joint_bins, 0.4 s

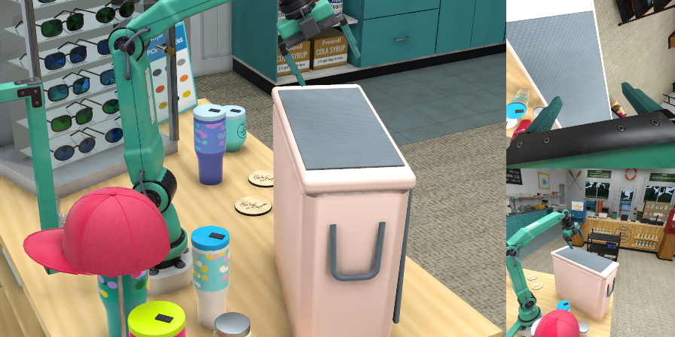R joints -55 -11 78 85 79, 210 302 1355, 27 38 -88, 33 83 46, 110. Camera 1552 -576 1917, -79 42 -44, 47 89 1

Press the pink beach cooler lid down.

127 100 155 92 128 255
